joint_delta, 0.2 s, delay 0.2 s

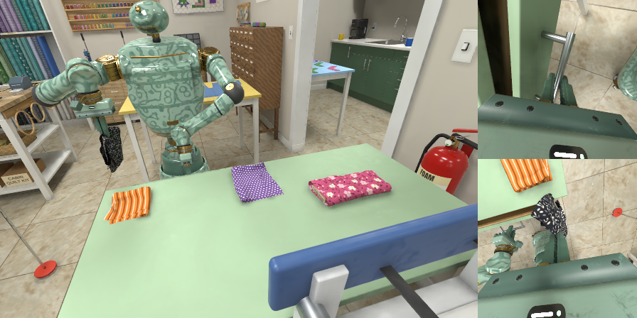R joints 87 41 -64 99 137 -139 109, 510 -217 1006, 0 0 -100, -1 -100 0, 3. L joints 81 15 -116 96 63 -78 35, 472 47 724, 39 1 -92, -92 -1 -39, 12. Torso joints 289. Base. Camera 1382 90 1338, -84 18 -51, 23 97 -5

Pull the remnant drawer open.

R500501500502500500501502 L492506489584537448563488 B500500500
